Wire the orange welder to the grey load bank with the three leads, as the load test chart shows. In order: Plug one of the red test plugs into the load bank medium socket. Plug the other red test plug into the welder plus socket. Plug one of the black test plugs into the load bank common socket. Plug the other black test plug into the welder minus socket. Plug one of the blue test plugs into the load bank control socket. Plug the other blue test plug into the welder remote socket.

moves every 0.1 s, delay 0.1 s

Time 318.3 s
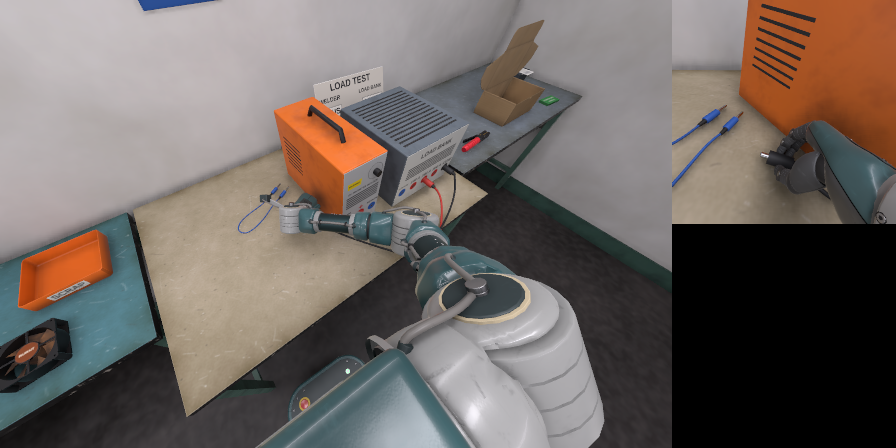C555 R467664381477593529547485587016t515540623i523569625m506572625r490543556l478542551e544606319 E468555

R496464490495496504500
R499459488490494507500e522482509
R504456485487493509500e527478510
R508455480485494509500
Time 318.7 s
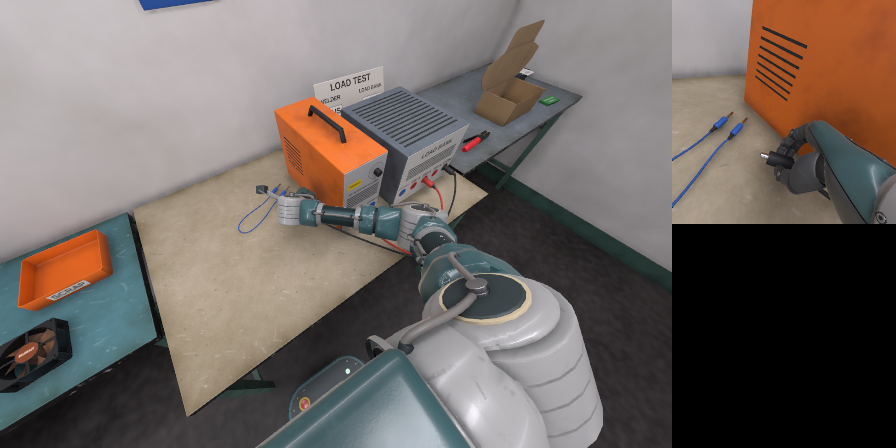C555 R465653377471593521544493589016t515539623i523569625m506571625r490543556l478542551e549602321 E468555

R515460472485496508500
R521467465486498506500
R526480458488501504500
R530489455490503503500e534487491
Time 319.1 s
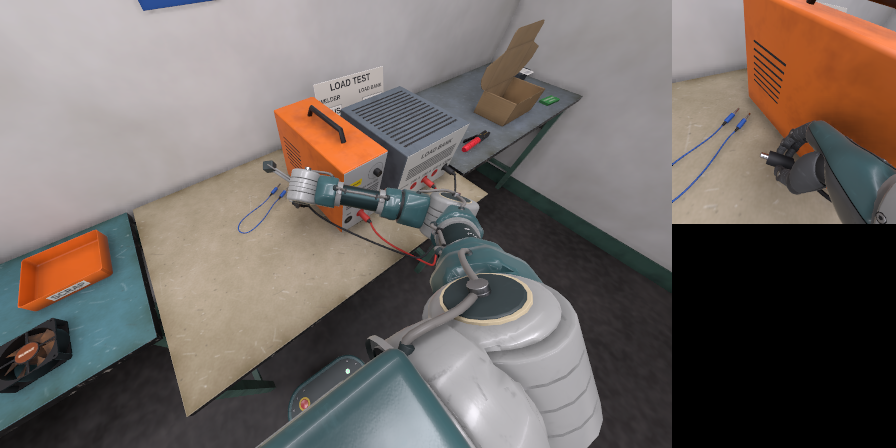C555 R472636365459591500538517591016t515539623i523569625m506571625r490543556l478542551e564594321 E468555

R533499455492505501500
R537504458494507500500
R542507465495511499500
R547507475496515498500
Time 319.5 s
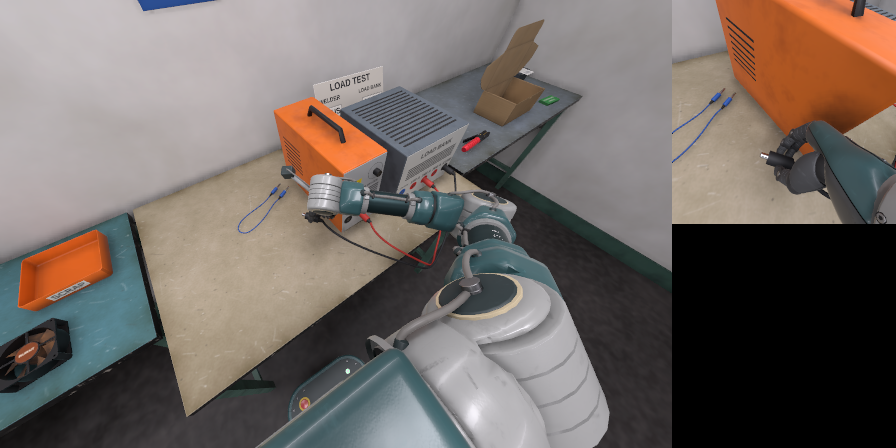C555 R483635349457590494544526586016t515539623i523569625m506571625r490543556l478542551e575591317 E468555

R549506492498517497500
R547506505499519496500
R540508512501519495500e516483495
R532511511502520495500
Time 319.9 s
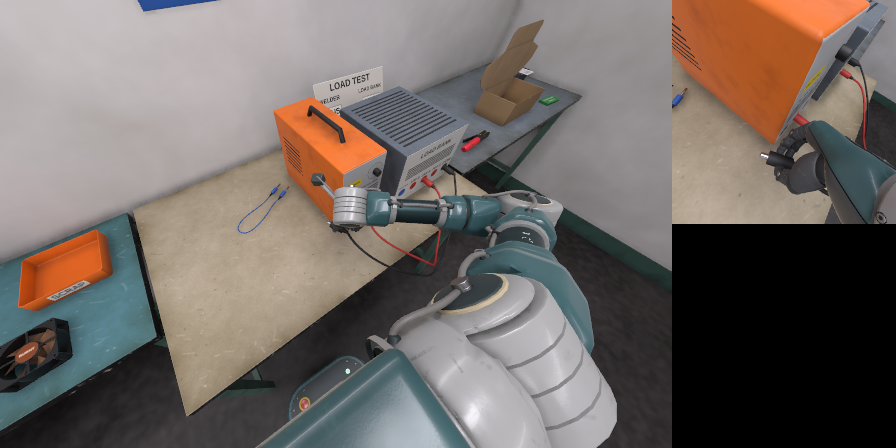C555 R502638345460591501562527573016t515539623i523569625m506571625r490543556l478542551e587584312 E468555

R522514508503519496500
R515517505504519496500
R509521502503515497500
R505522500502510497500
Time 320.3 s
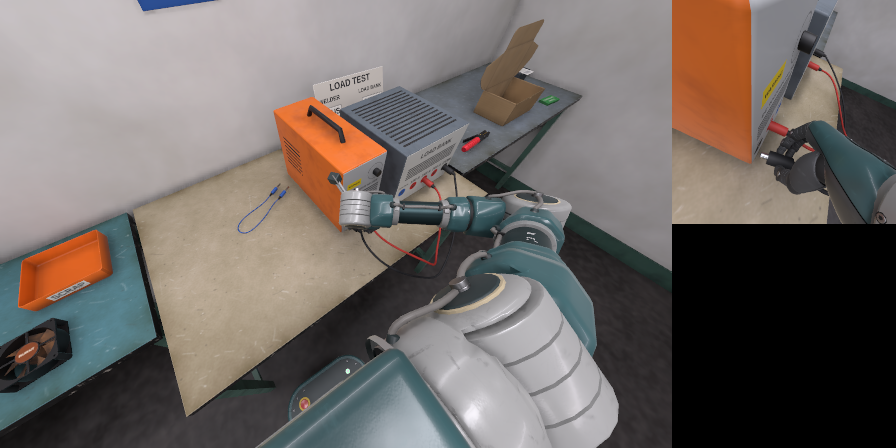C555 R513645350468593515583520553016t515539623i523569625m506571625r490543556l478542551e586586311 E468555

R502515499502505498500
R501507499501502499500
hold
hold
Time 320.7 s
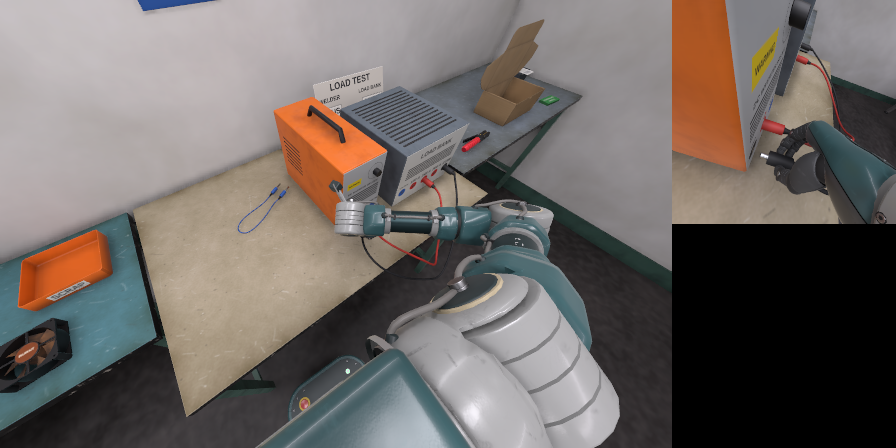C555 R514650350471594519586517547016t515539623i523569625m506571625r490543556l478542551e585589310 E468555

hold
Rt502522491
hold
hold
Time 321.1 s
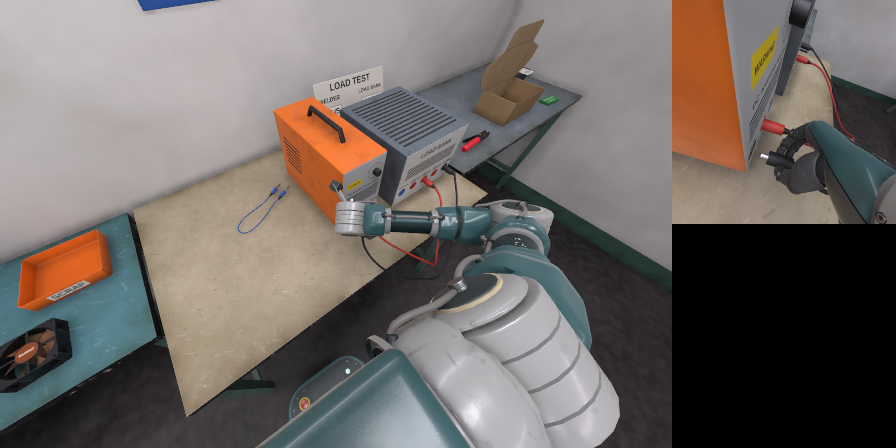C555 R514651350471594519586517547016t515539624i523569625m506571625r490543556l478542551e585589310 E468555

R499499498
Rt504523490i499487496
hold
R499500499500501500500
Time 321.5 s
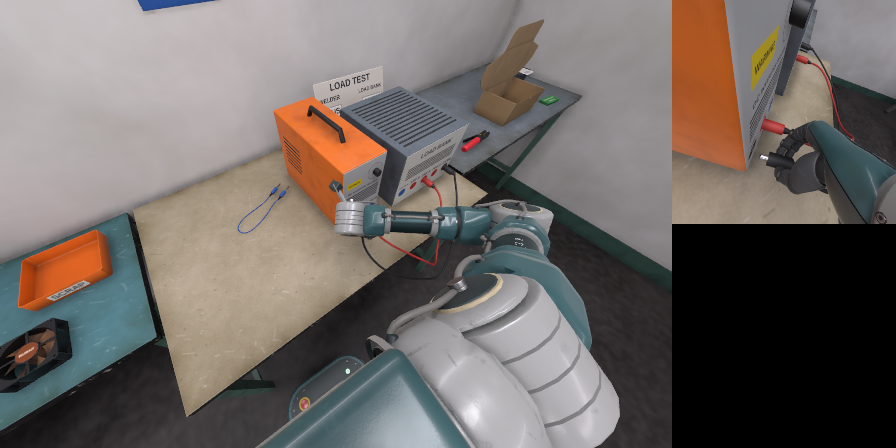C555 R514650350471594519586517547016t514538624i524568625m506571625r490543556l478542551e585589310 E468555

hold
R499499499500501499500
R499499501502502494500
R497500504504503489500
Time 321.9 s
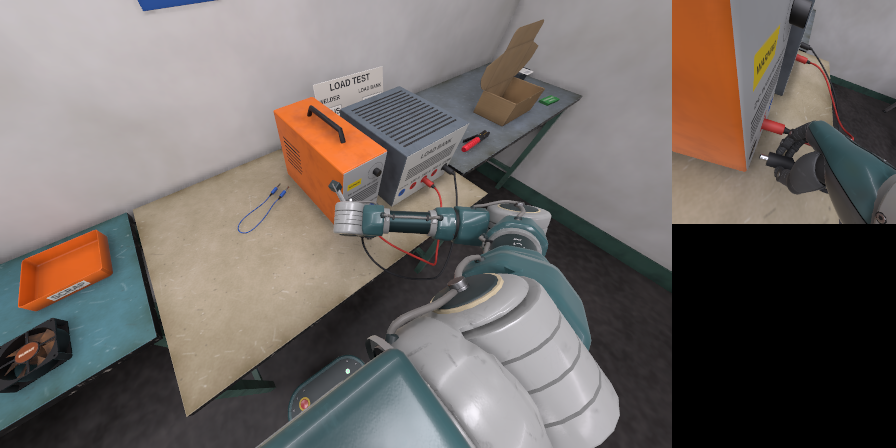C555 R514651350472594519587516546016t514538624i524568625m506571625r490543556l478542551e584590310 E468555

R495501505504504486500
R496501505504504486500
R497500502503503490500t505524490
R499500500
